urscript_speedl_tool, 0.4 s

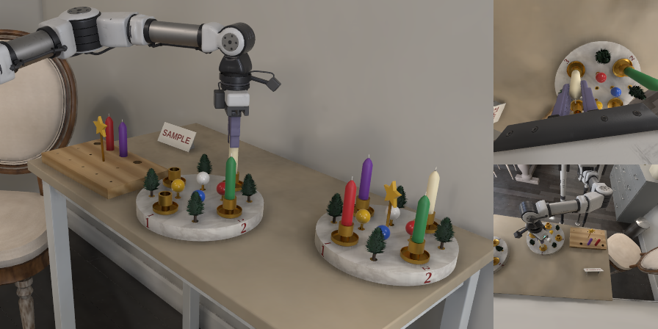R -9 427 1221, 1 100 0, 16 0 -99, 20. Base. Camera 575, 2 37 93, 100 -5 0

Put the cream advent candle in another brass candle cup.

speedl(in_tool([0.000, 0.000, 0.036, 0.00, 0.00, 0.00]), a=5)
rq_move(176)
set_base([0.000, 0.000, 0.000])
